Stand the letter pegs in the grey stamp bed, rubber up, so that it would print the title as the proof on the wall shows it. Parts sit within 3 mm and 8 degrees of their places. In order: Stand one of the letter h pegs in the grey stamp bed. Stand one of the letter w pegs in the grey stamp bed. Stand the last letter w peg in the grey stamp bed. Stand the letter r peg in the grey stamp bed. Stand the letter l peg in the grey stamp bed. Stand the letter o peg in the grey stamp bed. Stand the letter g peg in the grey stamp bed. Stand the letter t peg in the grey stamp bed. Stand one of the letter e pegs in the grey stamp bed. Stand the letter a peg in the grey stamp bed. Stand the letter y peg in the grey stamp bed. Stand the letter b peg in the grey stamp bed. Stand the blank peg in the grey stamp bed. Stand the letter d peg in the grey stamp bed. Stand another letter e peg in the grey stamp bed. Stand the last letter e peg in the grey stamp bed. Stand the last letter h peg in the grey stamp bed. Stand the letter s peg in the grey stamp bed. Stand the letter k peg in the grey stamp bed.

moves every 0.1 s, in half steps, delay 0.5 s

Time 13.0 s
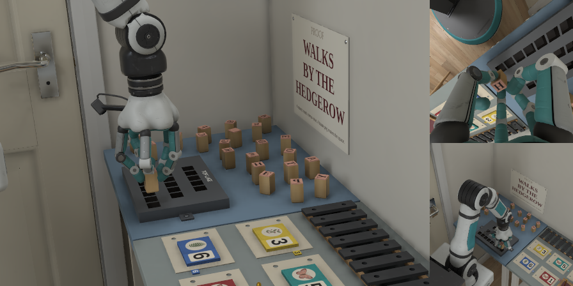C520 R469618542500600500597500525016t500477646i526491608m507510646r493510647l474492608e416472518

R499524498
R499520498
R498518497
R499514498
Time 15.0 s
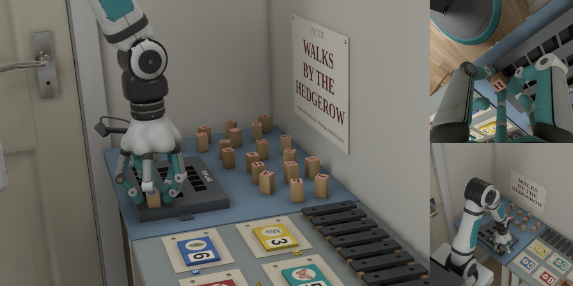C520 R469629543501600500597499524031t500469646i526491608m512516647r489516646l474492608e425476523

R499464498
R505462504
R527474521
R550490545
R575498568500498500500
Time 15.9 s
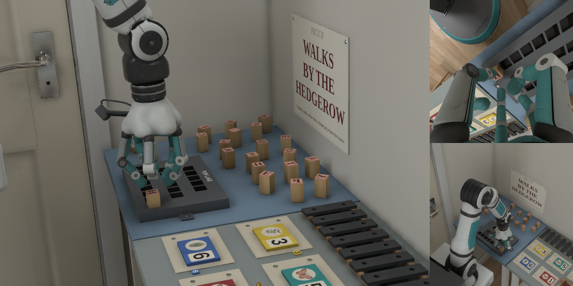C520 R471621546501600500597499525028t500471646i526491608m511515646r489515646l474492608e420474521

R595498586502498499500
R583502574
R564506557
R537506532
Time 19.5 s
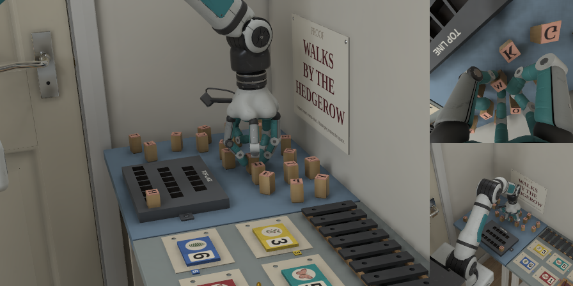C520 R515631587500600500596500527016t500477647i526491608m507510647r493510647l474492608e448504544

R443472498500420500500
R434488499500408500500
R433496500500402500500
R433498500501402502500
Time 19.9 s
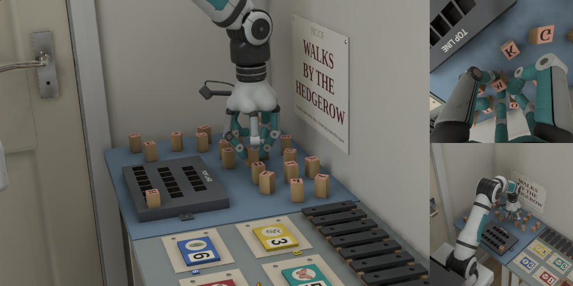C520 R515625586500600500595500531016t500477647i526491608m507510646r493510647l474492608e446501542

R432498498501402502500
R432498498500402500500
R432498498500402500500
R432498498500402500500
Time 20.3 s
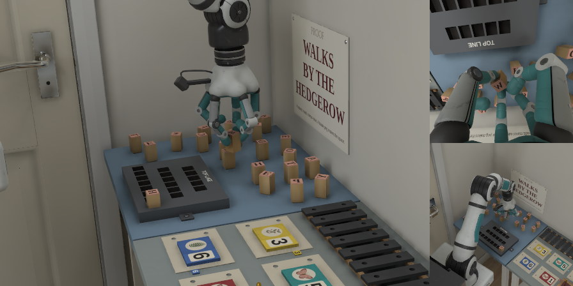C520 R504618587500600500565500576016t500477647i526491608m507510647r493510647l474492608e438492541

R432496498500402500500
R432496498501402502500
R432498498501402502500
R433498497500402500500
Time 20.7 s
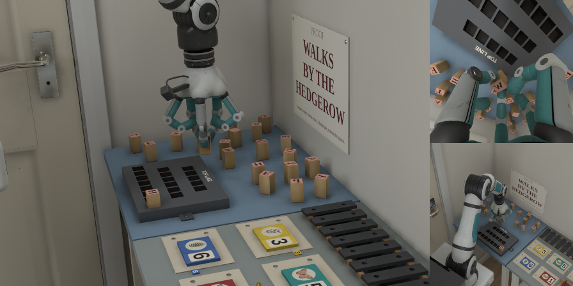C520 R489618587500600500495500600016t500477647i526491608m507510646r493510647l474492608e430486540

R434498499502402499500
R436498498503406501500
R442498499501418502500
R460498498500444500500
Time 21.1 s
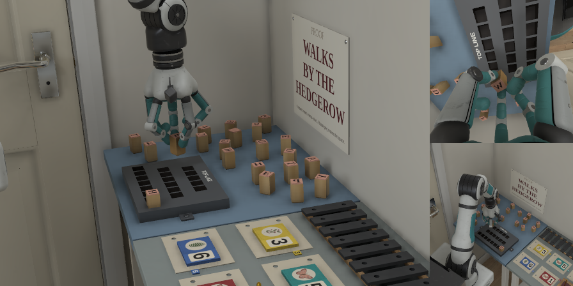C520 R474618587500600501429499570016t500477647i526491608m507510646r493510647l474492608e423481539

R477498497500468500500
R492498498500486500500
hold
hold
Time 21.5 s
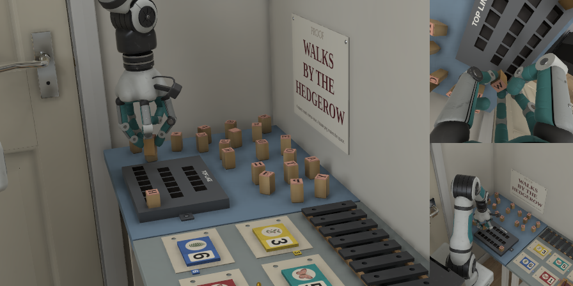C520 R459618587499600501400499504016t500477647i526491608m507510646r493510647l474492608e416477537

hold
R499504498501500497500
R497510499502500496500
R497520499502500496500
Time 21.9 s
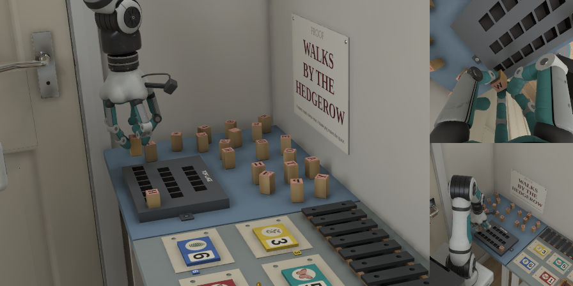C520 R454618588499600501403500475016t500477647i526491608m507510646r493510647l474492608e413476537

R499526498
R500526500
R500524500
R499522498
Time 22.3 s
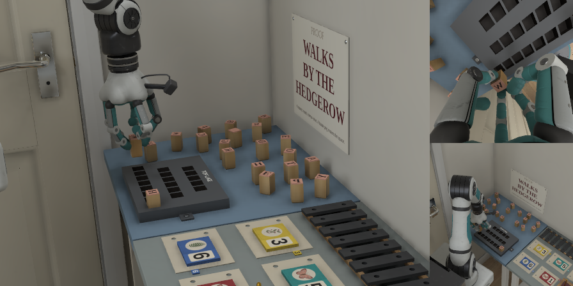C520 R454619588501600501403501475016t500477647i526491608m507510646r493510647l474492608e413476537

R498518497
R501514497
R501510497
R499504498
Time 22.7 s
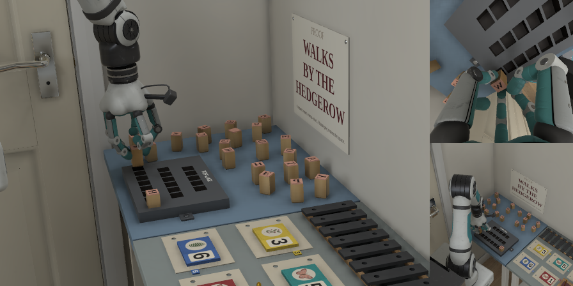C520 R454625588502600501403502475016t500477647i526491608m507510646r493510647l474492608e415478540

hold
hold
hold
Rt500489500m504506500r496506500
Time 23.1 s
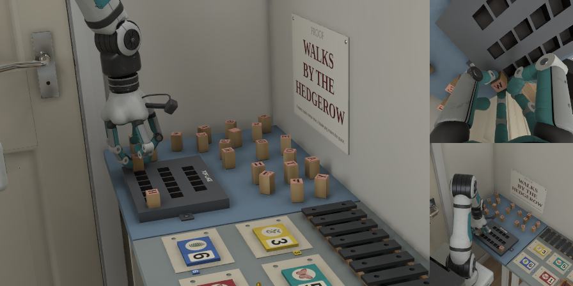C520 R454629588502600501403502475016t500477647i526491608m507510646r493510647l474492608e417481543

Rt500487498
Rt500488498m504506500r496506500
Rt500497500m502503501
Rt500504501m500500501r499500500
Rt500506501m500499500r500499500
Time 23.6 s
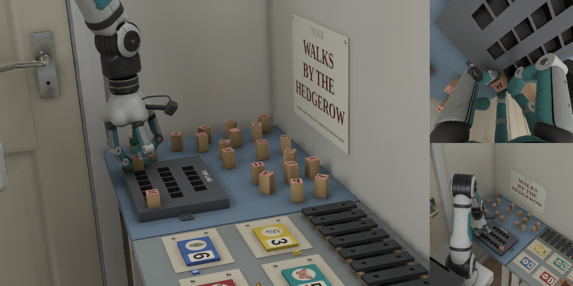C520 R454629588502600502403502475016t500477647i526491608m507510646r493510647l474492608e418481543

Rt500505500
Rt500503500
hold
hold
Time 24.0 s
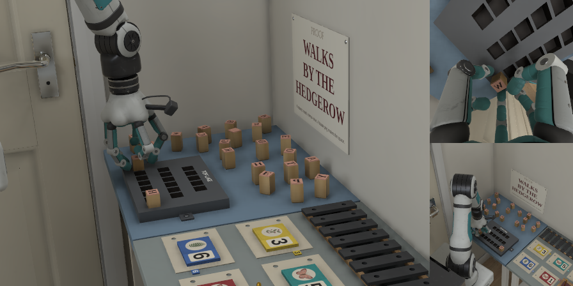C520 R454629588502600502403502475034t500464645i526491608m511516646r489516646l474492608e418481543

R498488497
R498476497
R499464498
R502458503499502498500
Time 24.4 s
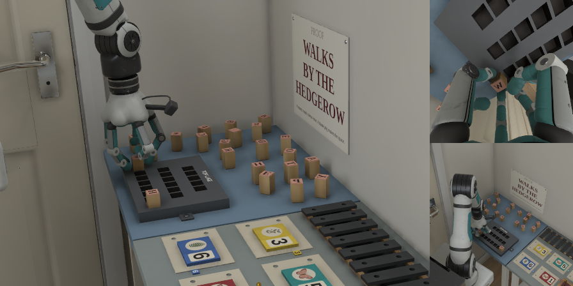C520 R454629588502600502403502475028t500471646i526491608m511515646r489515646l474492608e418481543

R510470522499508498500
R521488543500514500500
R535498572499522503500
R550498596499528503500
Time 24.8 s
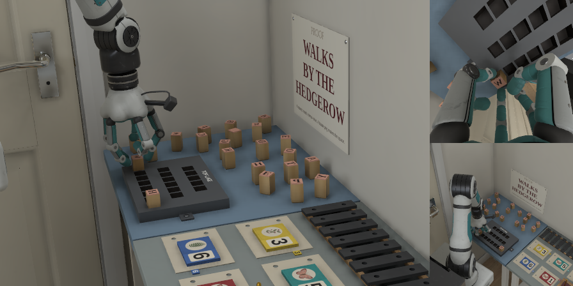C520 R453626588502600502403502475028t500471646i526491608m511515646r489515646l474492608e417480542

R554498607501532502500
R553500606500532500500
R544504586500526500500
R531508565500520500500
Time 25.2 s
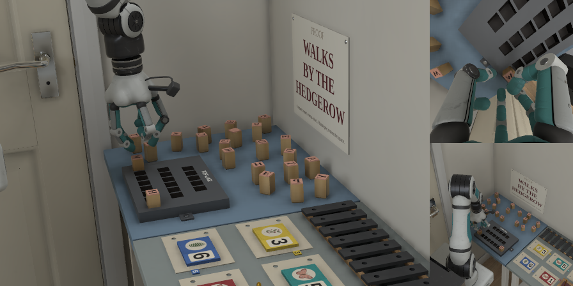C520 R457621595502600501402502483028t500471646i526491608m511515646r489515646l474492608e415479542

R517506537502512499500
R506502510
hold
hold
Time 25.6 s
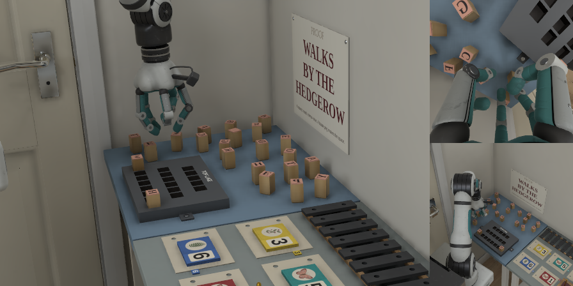C520 R469622618501600499400501506028t500471646i526491608m511515646r489515646l474492608e422490554

R499498498
hold
R499500498
R500506500501500502500
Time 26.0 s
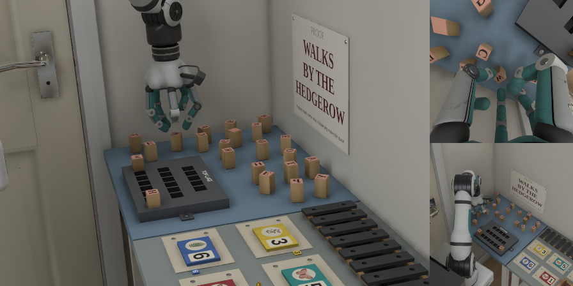C520 R472623625501600499401501513028t500471646i526491608m511515646r489515646l474492608e425497560

R498514501
R498522501
R497526499
R498524497
R498516497
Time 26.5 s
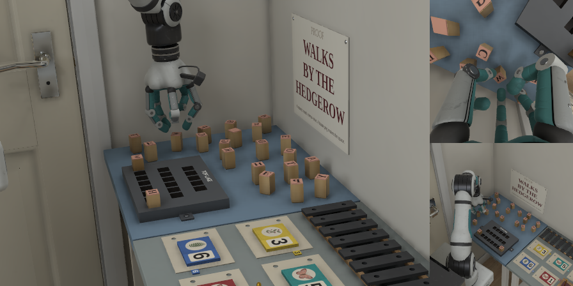C520 R472624625501600500401501513028t500471646i526491608m511515646r489515646l474492608e425497560

hold
R499500498
hold
hold
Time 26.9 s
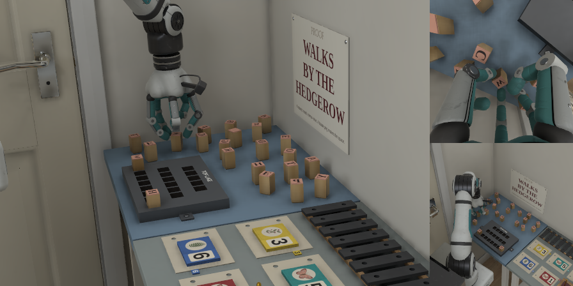C520 R472629626500600500401500513028t500471646i526491608m511515646r489515646l474492608e427500562

Rt500506500m496495500r504494500
hold
Rm497496500r503496500
Rt500503500r502498500
Rt500505500m498496499r503497499
Rt500506499m497495499r504495498
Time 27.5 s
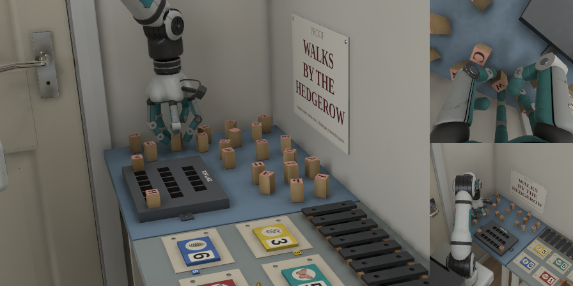C520 R472631626500600500401500513028t500471646i526491608m511515646r489515646l474492608e427501562

Rt500507498m496494498r504494497
Rt500508496m496493497r504493496
Rt500509495m496492495r503493495
Rt500509493m497493495r502493495
hold
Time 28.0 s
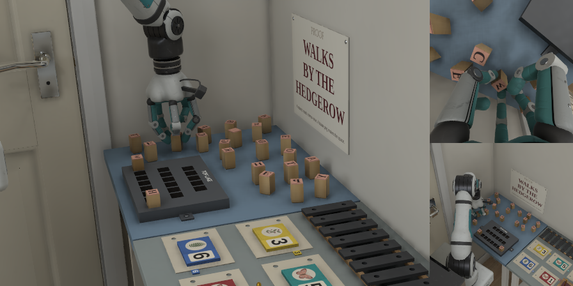C520 R472630626500600500401500513018t500476648i526491608m508511647r493511648l474492608e427501562

hold
R498486497
R500472496500502500500
R504450486500514500500
R506438471500530500500
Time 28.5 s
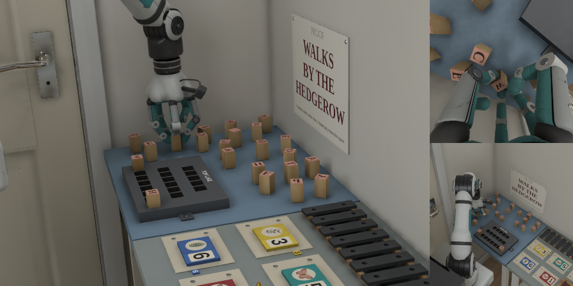C520 R472631626500600500401500513016t500477647i526491608m507510647r493510647l474492608e427501562

R512450449500556500500
R517474430501580502500
R521490418501594502500
R522496415500598500500
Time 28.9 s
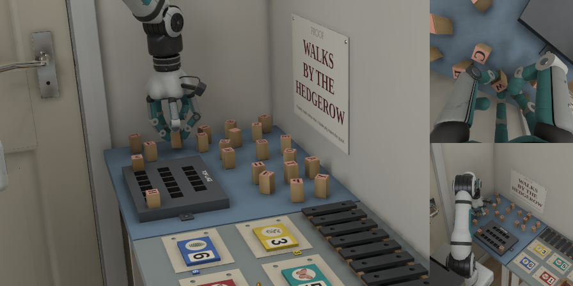C520 R472628626500600500401500514016t500477646i526491608m507510647r493510646l474492608e427499561

R522498415498598501500
R519498414498598501500
R520498416500598500500
R520498416500598500500
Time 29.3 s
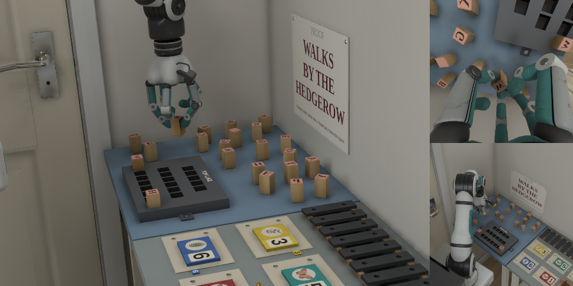C520 R474618616500600500415500552016t500477646i526491608m507510647r493510646l474492608e425491553

R522498415498598501500
R522498415498598501500
R522498415498598501500
R520498416498598501500
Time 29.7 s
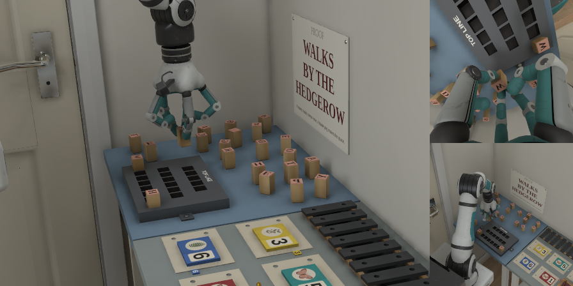C520 R479618597499600501473499596016t500477646i526491608m507510647r493510646l474492608e427486544

R520498419500594500500
R517500427499584498500
R510498450497558499500
R505498474498530501500
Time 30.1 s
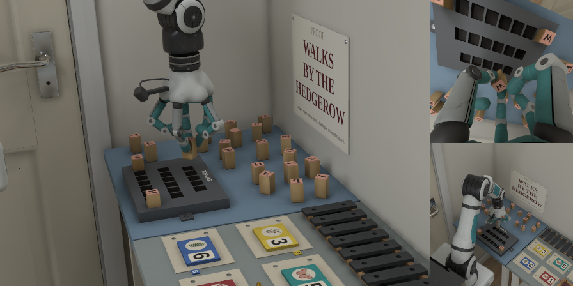C520 R484618579499600501546500589016t500477646i526491608m507510647r493510646l474492608e428482536

R502498487500512500500
hold
hold
hold
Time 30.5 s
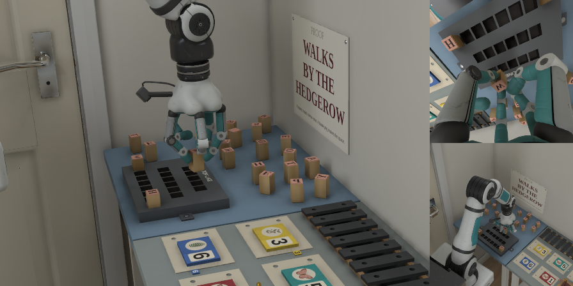C520 R489618562500600501592500538016t500477646i526491608m507510647r493510646l474492608e429480528

R497504499501498497500
R496512500502498496500
R496520500502498496500
R500524500
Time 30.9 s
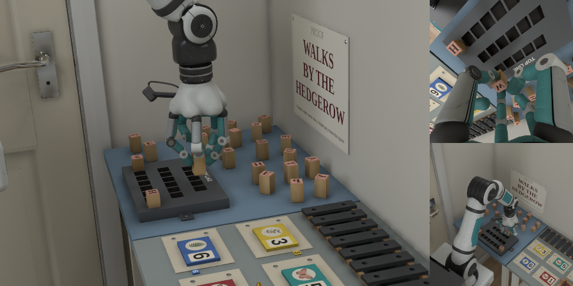C520 R490618558500600500597500525016t500477646i526491608m507510647r493510646l474492608e429480526

R499526498502500499500
R499524498
R498520497
R501516497
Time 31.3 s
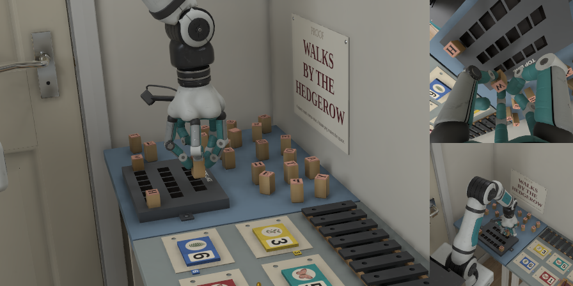C520 R489620559501600501597498526016t500477646i526491608m507510647r493510646l474492608e429480527

R499514498
R499512498
hold
hold
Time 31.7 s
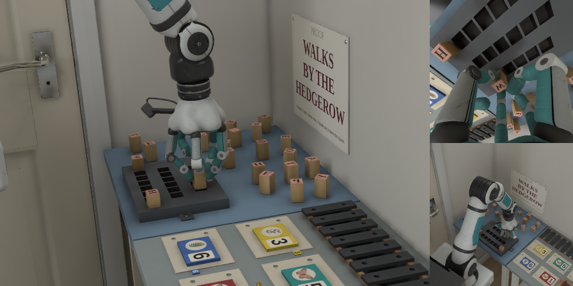C520 R489626559502600502597497526016t500477646i526491608m507510647r493510646l474492608e432482528

hold
Rt500496500m504506500r496506500
Rt500494500
Rt500494500m505506500r495506500
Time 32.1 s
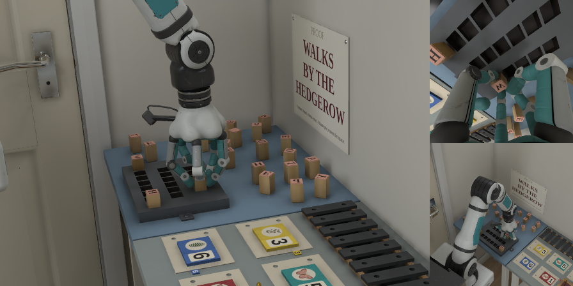C520 R489629559502600502597497526016t500477645i526491608m507510647r493510646l474492608e434484530

Rt500497500r497504500
Rt500500501m501500500r499501500
Rm499499500r501499501
Rt500501501
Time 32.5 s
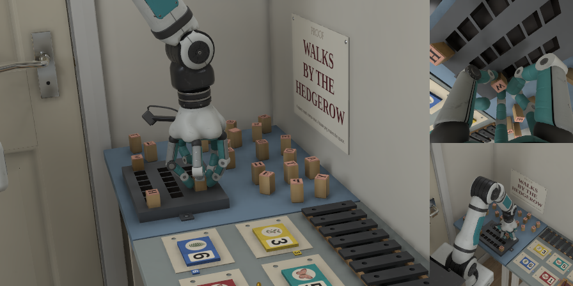C520 R489629559502600502597497526021t500475645i526491608m508512646r491512646l474492608e435484530

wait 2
R499488498
R499472498
R499454498
R500446504501496497500
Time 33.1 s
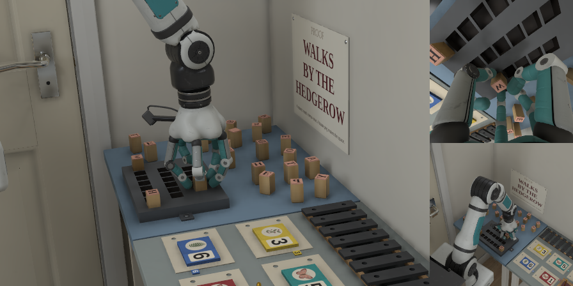C520 R489629559502600502597497526029t500471647i526491608m511515646r489516647l474492608e435484530

R509460527501482495500
R519482556503466489500
R533496587502448480500
R539500609501434474500
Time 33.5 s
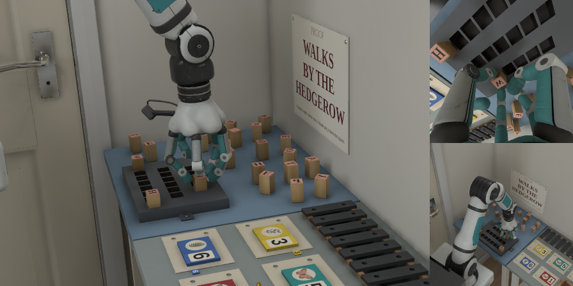C520 R489625559502600502597497526028t500472647i526491608m511515646r489515647l474492608e433483529

R540498620497430472500
R540498620496430470500
R541498622492430467500
R541498622490430467500
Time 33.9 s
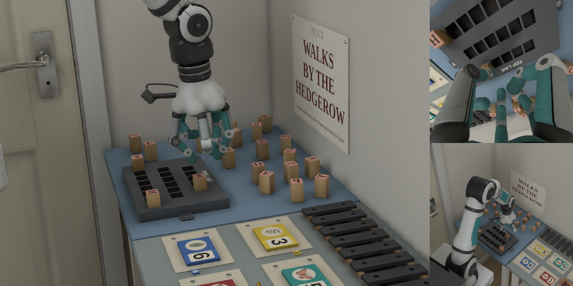C520 R493619568508600504590491543028t500472647i526491608m511515646r489515647l474492608e429480529

R541498622487430466500
R543498621483432463500
R543498621480436463500
R542500619478438462500
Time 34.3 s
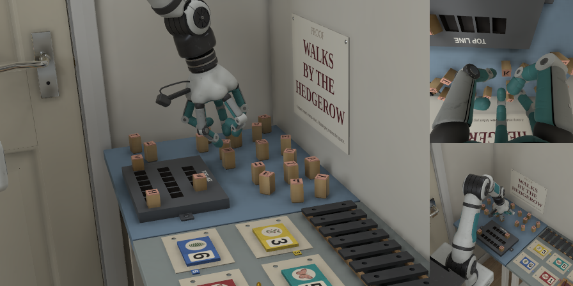C520 R503619595526596510552477583028t500472647i526491608m511515646r489515647l474492608e430486540

R540502611478442462500
R536504597478450467500
R523512563484468477500
R513520530493484488500
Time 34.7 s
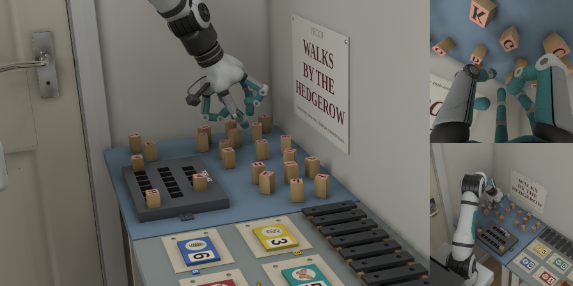C520 R511619619541590516504481598028t500472647i526491608m511515646r489515647l474492608e432496553

R505518509
R502510499
R500504496502500499500
hold
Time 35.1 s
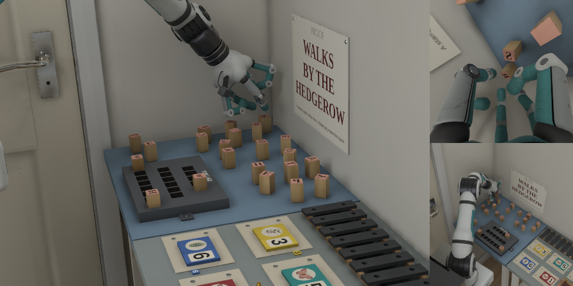C520 R521620646556580522457505590028t500472647i526491608m511515646r489515647l474492608e434510565

hold
hold
R498504497
R500512496
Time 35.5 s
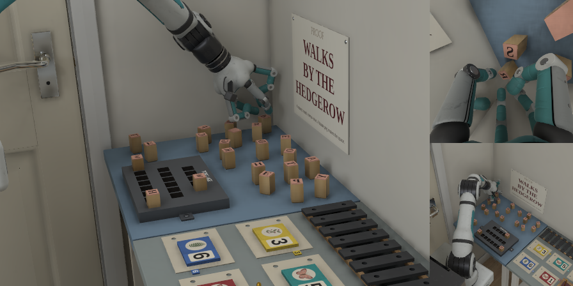C520 R522624648557579523454508588028t500472647i526491608m511515646r489515647l474492608e435515568

R500518496
R501518497
R499516498
R499512498
R499504498
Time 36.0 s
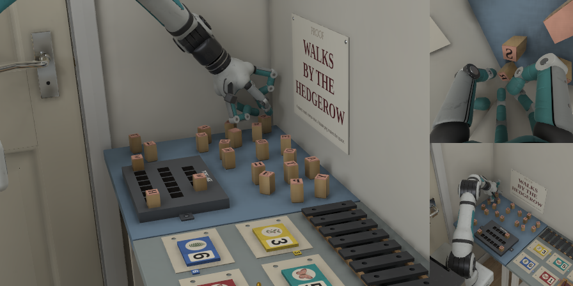C520 R522625648557578523454508588028t500472647i526491608m511515646r489515647l474492608e435515568

hold
hold
Rt500506500m496494500r504495500
hold
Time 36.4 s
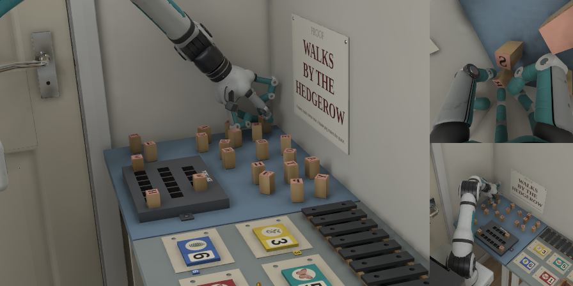C520 R522629648557579523454508588028t500472647i526491608m511515646r489515647l474492608e436518569

Rm497496500
Rt500503500m498497500
R498498497t500504499m498496499r502496499
Rt500506498m498494498r503495498
Rt500507497m497493496r503494497
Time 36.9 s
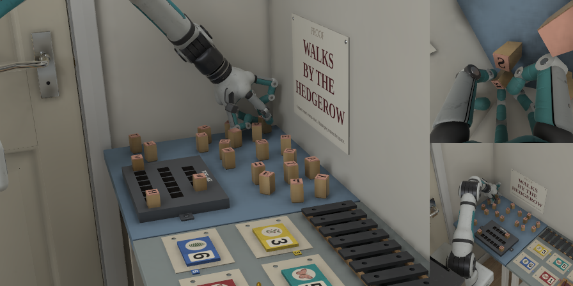C520 R522630648558578523454508588023t500475647i526491608m509513647r490513647l474492608e436518569

Rt500508496m497492495r504493496
Rt500510495r504493495
hold
hold
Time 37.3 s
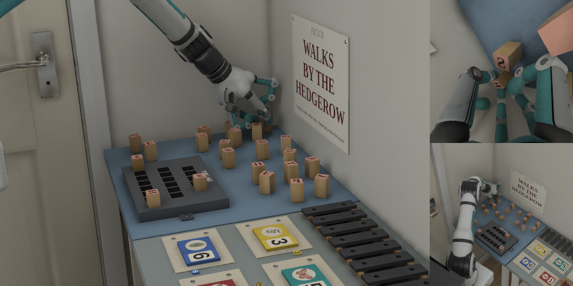C520 R522630648558578523454508588018t500476648i526491608m507511648r492511648l474492608e436518569

R499484498
R498466497501502502500
R490442487507512508500
R479428473513526518500
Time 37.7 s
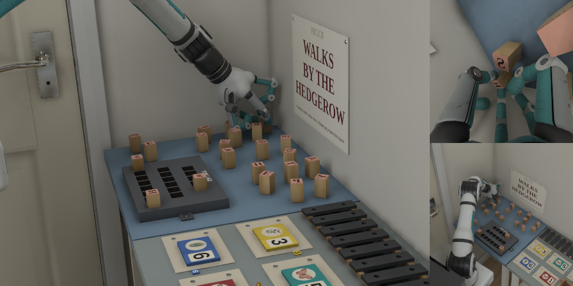C520 R522630648558578523454508588016t500476647i526491608m507510647r493510647l474492608e436518569

R463438452524546532500
R450464434530568547500
R445484426530582554500
R440494426528588555500
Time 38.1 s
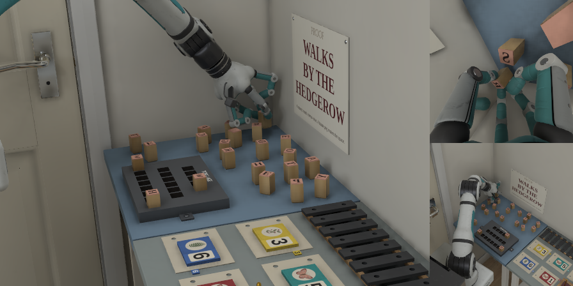C520 R522625648557579523455507589017t500477647i526491608m507510647r493510647l474492608e436516568

R439498424521590552500
R440498422514592552500
R439498424506594550500
R439500424501596548500
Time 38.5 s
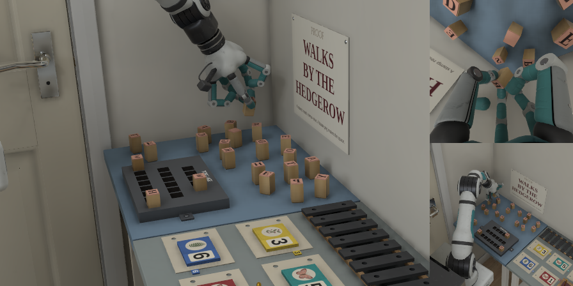C520 R513615637542589518496482598017t500477647i526491608m507510647r493510647l474492608e433503561

R441500423492598546500
R441500423487598545500
R441500423480596542500
R441500423473596541500
